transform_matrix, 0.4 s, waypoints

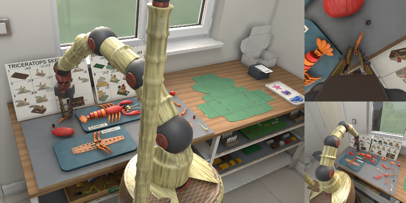R 759 7 35, 0 0 -100, 73 68 0, 23. Base. Camera -407 604 1000, 56 -61 -56, -69 -72 9
matrix: -0.681 0.733 -0.002 0.759 0.733 0.681 0.003 0.007 0.003 0.000 -1.000 0.035; gripper: 0.023
base: 0.000 0.000 0.000

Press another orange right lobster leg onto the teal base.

matrix: -0.683 0.730 -0.002 0.759 0.730 0.683 -0.001 0.008 0.001 -0.002 -1.000 0.035; gripper: 0.000
